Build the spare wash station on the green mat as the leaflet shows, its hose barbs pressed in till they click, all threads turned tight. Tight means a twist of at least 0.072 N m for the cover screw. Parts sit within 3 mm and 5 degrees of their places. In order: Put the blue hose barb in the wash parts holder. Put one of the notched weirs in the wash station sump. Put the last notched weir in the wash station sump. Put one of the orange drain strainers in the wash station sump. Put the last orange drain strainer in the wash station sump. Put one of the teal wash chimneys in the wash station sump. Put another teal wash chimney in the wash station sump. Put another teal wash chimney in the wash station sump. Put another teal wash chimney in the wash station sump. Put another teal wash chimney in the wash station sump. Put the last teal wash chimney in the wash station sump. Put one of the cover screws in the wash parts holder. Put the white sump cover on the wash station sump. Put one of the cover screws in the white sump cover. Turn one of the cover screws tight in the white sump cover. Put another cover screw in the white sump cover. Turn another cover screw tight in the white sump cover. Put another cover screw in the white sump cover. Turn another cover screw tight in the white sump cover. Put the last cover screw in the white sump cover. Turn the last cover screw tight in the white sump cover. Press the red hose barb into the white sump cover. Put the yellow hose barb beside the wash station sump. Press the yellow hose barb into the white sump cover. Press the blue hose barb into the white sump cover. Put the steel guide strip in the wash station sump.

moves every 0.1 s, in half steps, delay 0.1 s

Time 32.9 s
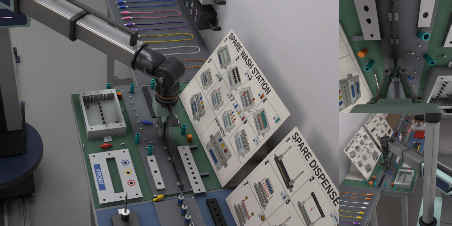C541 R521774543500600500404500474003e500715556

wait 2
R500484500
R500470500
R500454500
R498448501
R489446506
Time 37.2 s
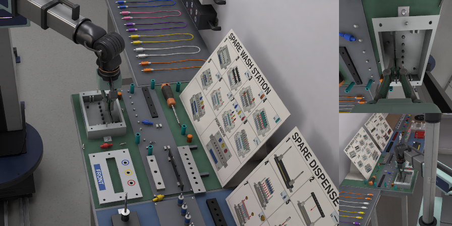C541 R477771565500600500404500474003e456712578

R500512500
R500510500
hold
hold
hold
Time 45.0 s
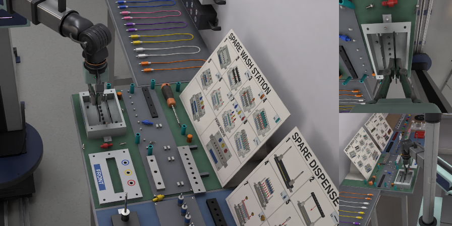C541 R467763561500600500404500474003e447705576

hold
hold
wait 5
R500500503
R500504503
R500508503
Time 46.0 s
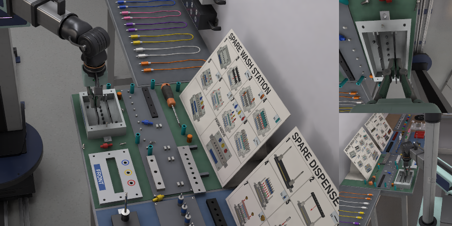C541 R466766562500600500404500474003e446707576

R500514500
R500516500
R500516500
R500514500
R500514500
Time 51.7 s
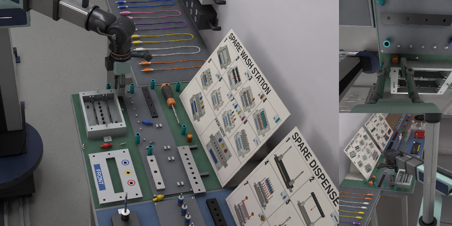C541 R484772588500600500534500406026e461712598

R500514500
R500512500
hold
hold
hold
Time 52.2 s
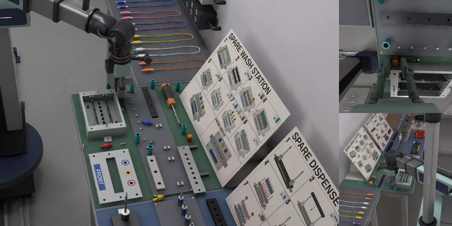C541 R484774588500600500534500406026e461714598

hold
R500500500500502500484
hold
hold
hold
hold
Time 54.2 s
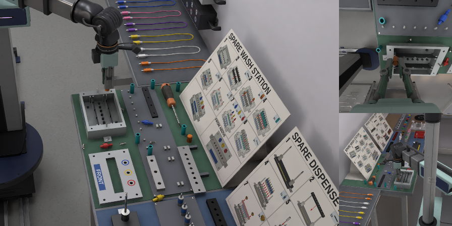C541 R472760580500600500533500406015e450702592

R434538456
R456552471
R477554485
R492540493
hold
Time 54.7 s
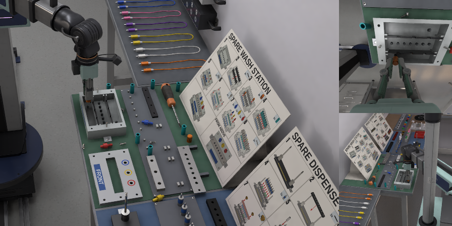C541 R460766571500600500533500406015e439707585

hold
hold
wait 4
R500500503
hold
R501504504
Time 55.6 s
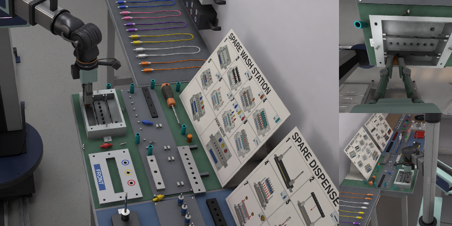C541 R459769571500600500533500406015e439710585

R500508503502500499500
R501512502
R500514500
R500514500
R500512500
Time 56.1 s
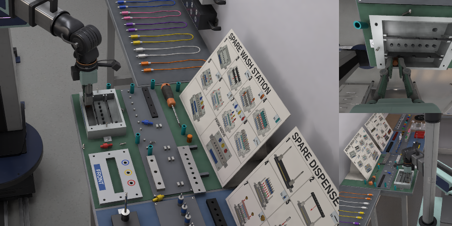C541 R459771571500600501533500406015e439711585

R500510500
hold
hold
R500494500498500501500
R500482500
R500480500
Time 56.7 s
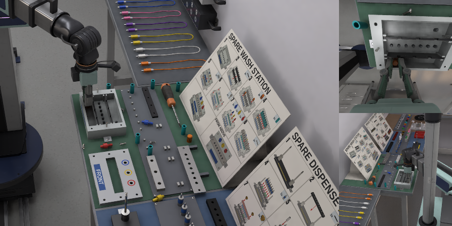C541 R459771571500600501533500406015e439712585

hold
hold
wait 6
R499502498
R499504498502500499500
R499508498
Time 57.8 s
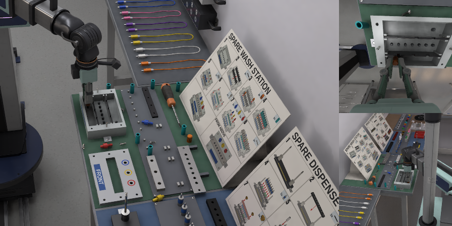C541 R459769571500600500533500406015e439710585

R499510498
R500512500
R500512500
R500512500
R500510500
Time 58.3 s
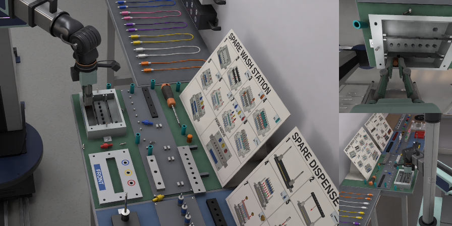C541 R459771571501600501533501406015e438711585

hold
hold
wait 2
R500500500500500500510
R500500500500500500505
hold
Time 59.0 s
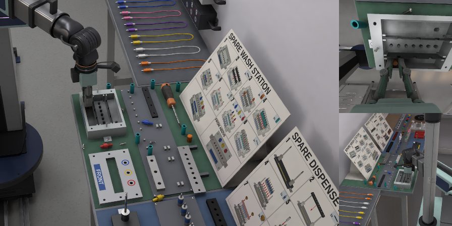C541 R459772571501600501533501406015e438712585

hold
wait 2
R500494500
R500484500
R500466500
R502450499
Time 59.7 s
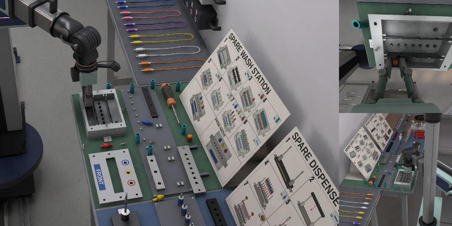C541 R459771571501600501533501406020e438712585

R512444496
R530454489
R558470479501500502506
R589490467
R617502457
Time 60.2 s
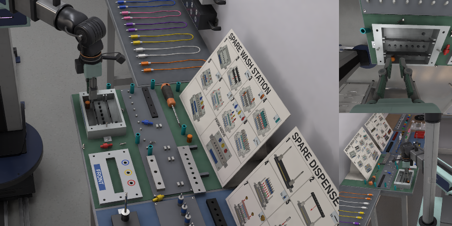C541 R465762569500600501533501406020e442704583

R639510450500500500500
R651514448
R656514445
R658514445
R660514444
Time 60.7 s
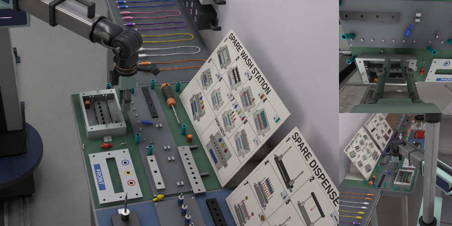C541 R493764559500600501533501406026e469706573

R660514444497500500500
R659514442
R656514445
R652514447
R633512452
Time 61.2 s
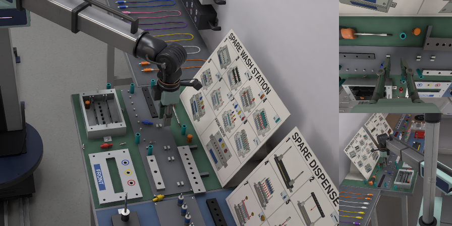C541 R525767548500600500533500406026e500708561

R605510462
R570506475
R537504488
hold
hold
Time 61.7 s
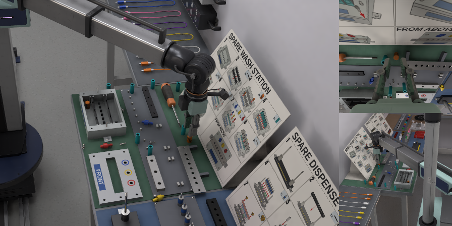C541 R542769542500600500533500406026e520710554

hold
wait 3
R502516499500498500500
R500530497
R500536497
R500532497
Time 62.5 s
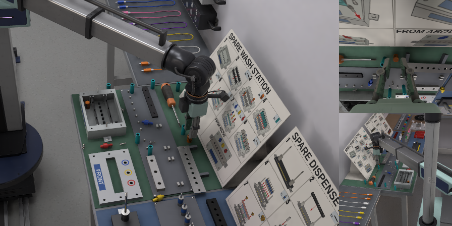C541 R543771542500600500533500406026e521712554

hold
hold
hold
R500500500500500500484
hold
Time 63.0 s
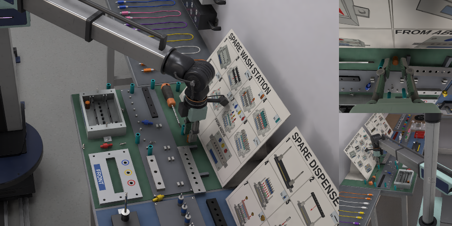C541 R543774541500600500534500406026e521715553

hold
hold
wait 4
R500490500
R500478500
R498456501
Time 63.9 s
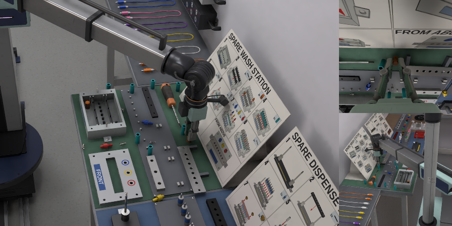C541 R543774541500600500534500406015e521715553

R491442502
R472444507
R450456512
R417468521
R388474526
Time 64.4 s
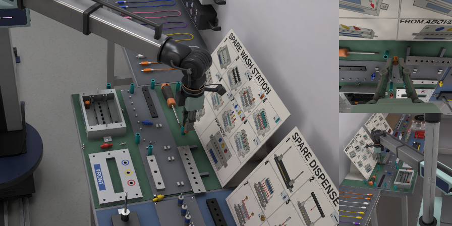C541 R538764543500600500534500406015e517707554

R361478532
R348478534
R342480537
R344480538
R353484534
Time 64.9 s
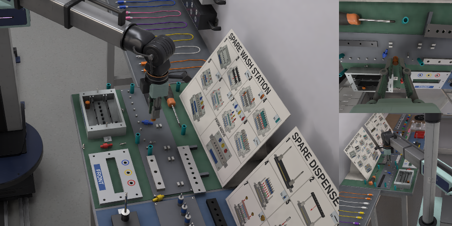C541 R510760549500600500534500406015e491702561

R369494531
R395520525
R418546519
R449562510
R472562507
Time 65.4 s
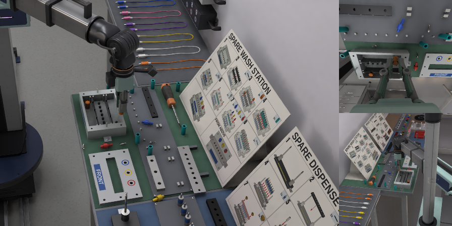C541 R486762554500600500534500406015e467703568

R490542503
hold
R500508500500502500500
hold
hold
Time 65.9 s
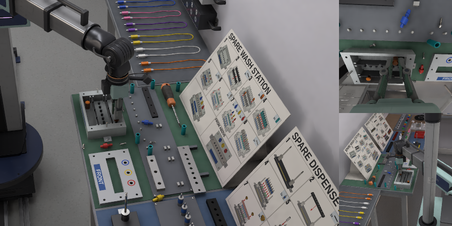C541 R484769555500600500533500406015e464710569

R500500500
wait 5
R499502498
R499504498
R499508498
R500510500
R500512500
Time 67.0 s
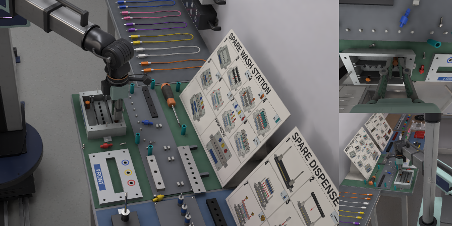C541 R484770555500600500533500406015e463711569

R500512500
R500512500
R500510500
R500508500
hold
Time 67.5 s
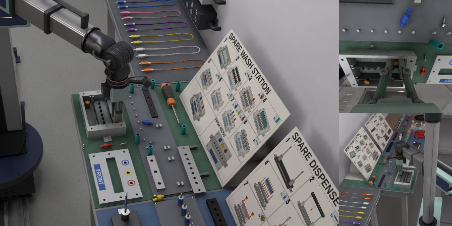C541 R484772555500600500533500406015e463713569

hold
hold
R500500500500500500510
R500500500500500500505
hold
hold
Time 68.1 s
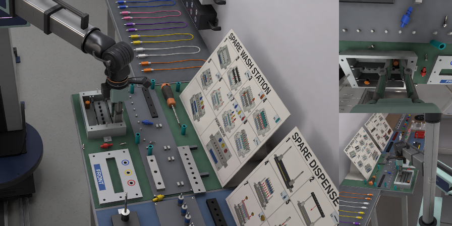C541 R484772555500600500533500406024e463713569

hold
hold
R500498500
R500488500
R500476500
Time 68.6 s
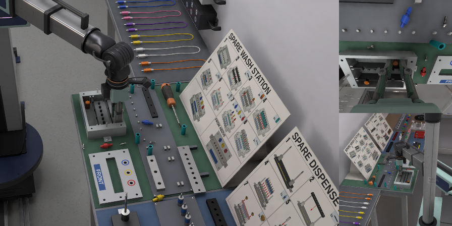C541 R484772555500600500533500406019e464713569

R502458499
R500448497500502500500
R505448493500512500500
R510456490500526500504
R518476481500546500500
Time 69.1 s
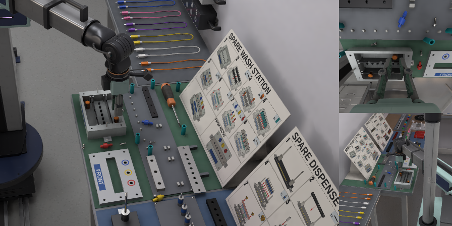C541 R484764554500600500530500405020e464706568

R524492473500564500500
R531502465500584500500
R536508461500596500500
R539508459500604500500
R540510457500608500500
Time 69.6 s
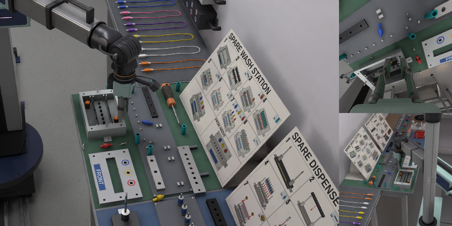C541 R490762548500600500480500402024e469704563

R541508455500610500500
R541508455500610500500
R540508457500606500500
R537508460500600500500
R531508468500582500500
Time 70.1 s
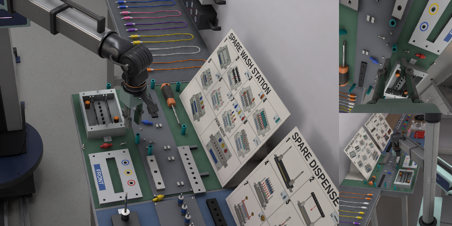C541 R498764539500600500418500443024e477706555

R522506477500560500500
R513502487500536500500
hold
hold
hold
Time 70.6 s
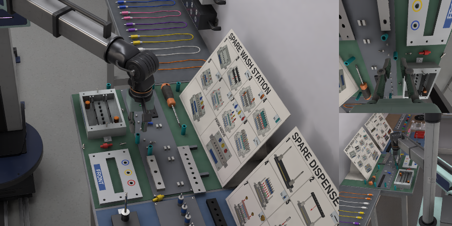C541 R502765536500600500404500474024e482707550

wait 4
R500516497
R501530494
R501536494
R500532497
R500520500
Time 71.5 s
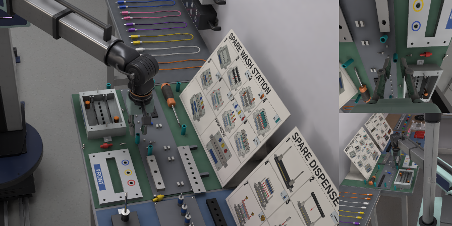C541 R502768535500600500404500474024e482710550

hold
hold
R500500500500500500485
hold
hold
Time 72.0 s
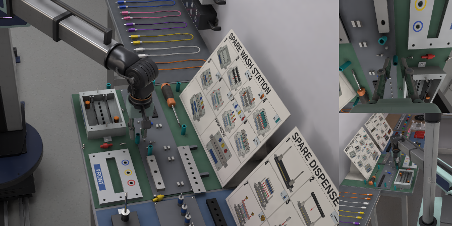C541 R502771535500600500404500474024e482712550

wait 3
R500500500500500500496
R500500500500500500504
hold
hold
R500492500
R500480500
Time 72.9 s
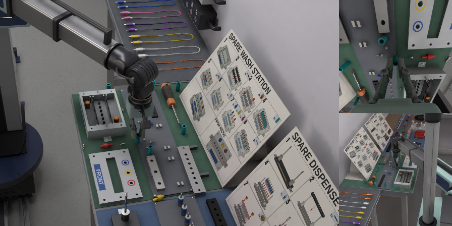C541 R502771535500600500404500474012e482712550

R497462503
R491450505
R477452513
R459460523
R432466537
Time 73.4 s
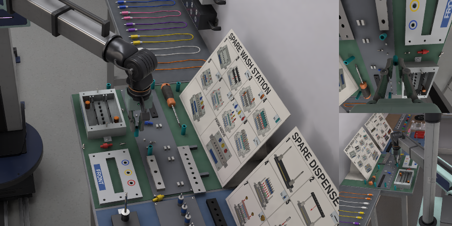C541 R500763536500600500404500474013e481706550

R409470550
R400474554
R402482553
R418506545
R436532536
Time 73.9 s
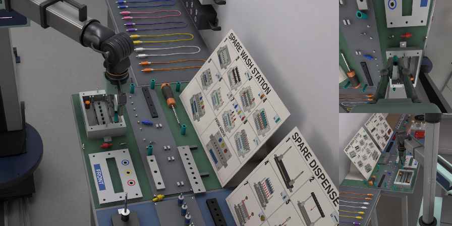C541 R482758546500600500404500474012e464701560

R459550523
R479552512
R493538503
hold
hold
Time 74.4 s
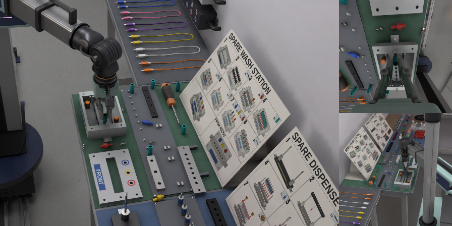C541 R475766549500600500404500474012e456707564

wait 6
R499502498
R500504497
R500508497
R500512497
R500514500
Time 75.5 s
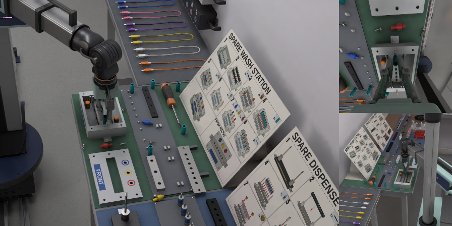C541 R476767549500600500404500474012e456708564

R500514500
R500512500
R500510500
hold
hold
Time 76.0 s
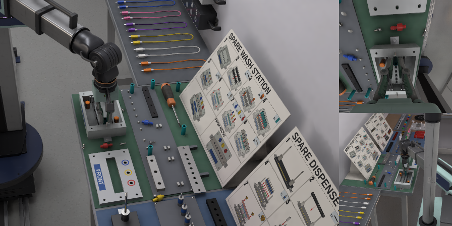C541 R476770549500600500404500474012e456711564

hold
hold
R500502500500500500510
R500502500500500500505
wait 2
R500498500
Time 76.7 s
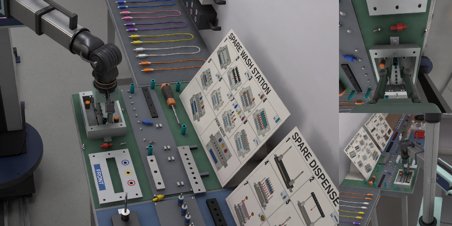C541 R475770549500600500404500474018e456711564

R500488500
R500476500
R500458500
R503448497
R514450489
R532462477500500500506
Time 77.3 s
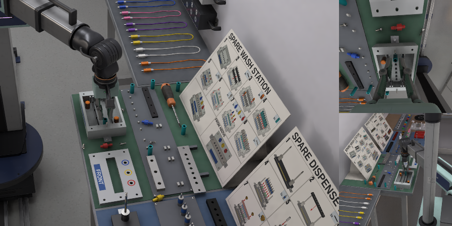C541 R476765549500600500404500474018e456706564

R557482459
R580500443
R603514427
R619520415
R624522411
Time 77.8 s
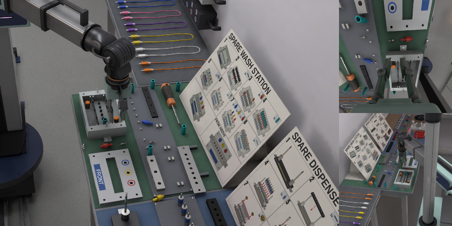C541 R487761541500600500404500474024e467703556

R620520414
R597516430
R573512447
R540506470
R519502485
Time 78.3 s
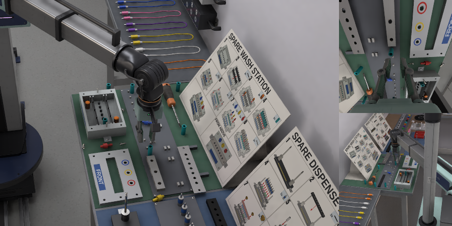C541 R509765525499600500404499474024e490707540

hold
R502500499
hold
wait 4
R500516500
R502530499
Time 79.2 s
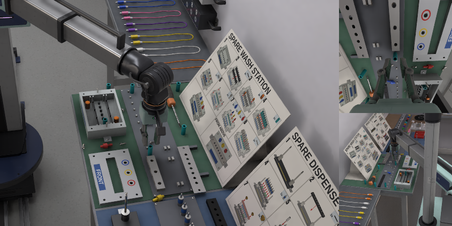C541 R512765523500600500404500474024e492707538

R502536499
R502532499
hold
hold
hold
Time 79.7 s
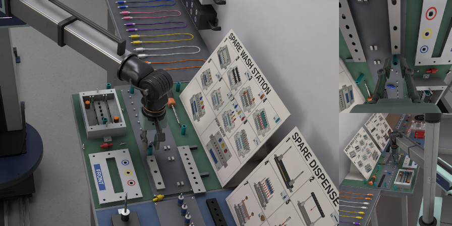C541 R512771523500600500404500474024e492712538

R500500500500500500485
hold
hold
hold
hold
